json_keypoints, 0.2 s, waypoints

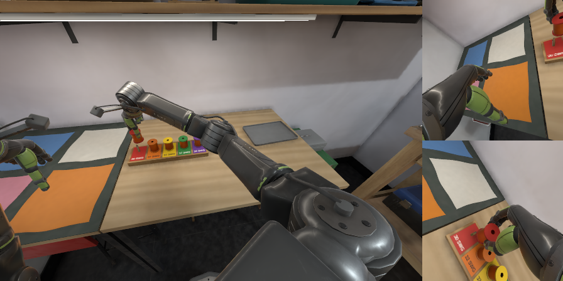R 684 -121 952, -1 -1 -100, 100 3 -1, 30, tips 15 24 124, 24 70 126, 6 68 125, -10 43 56, -22 42 51. L 573 140 1008, 0 0 -100, -100 0 0, 96, tips 15 12 123, 21 -106 124, 4 -106 125, -13 -107 122, -28 -104 102. Base. Head -39 40. Camera 91 -53 1336, 59 -48 -65, -63 -78 0
{"right": {"points": [684.4, -119.7, 1072.4, 658.6, -121.5, 952.6, 708.8, -120.0, 952.2], "thumb": [15.1, 23.7, 124.3], "index": [23.8, 69.7, 125.5], "middle": [5.9, 68.4, 125.3], "ring": [-10.2, 42.9, 56.2], "little": [-21.9, 41.6, 51.0]}, "left": {"points": [573.6, 139.8, 1128.5, 515.3, 140.0, 1008.6, 631.3, 140.1, 1008.3], "thumb": [15.0, 12.0, 123.1], "index": [21.1, -105.6, 124.2], "middle": [4.0, -106.2, 125.3], "ring": [-12.6, -106.9, 121.5], "little": [-28.2, -104.4, 102.2]}, "base": [0.0, 0.0, 0.000], "head": [-0.681, 0.700]}

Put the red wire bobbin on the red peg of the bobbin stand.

{"right": {"points": [687.6, -111.5, 1066.1, 670.3, -112.3, 946.0, 706.6, -111.7, 946.2], "thumb": [17.0, 44.6, 119.1], "index": [22.1, 58.6, 122.3], "middle": [6.0, 58.4, 122.0], "ring": [-10.5, 42.4, 56.0], "little": [-21.2, 40.8, 51.5]}, "left": {"points": [573.4, 139.1, 1128.7, 515.2, 139.2, 1008.8, 631.2, 139.2, 1008.6]}, "base": [0.3, 0.5, -0.001]}
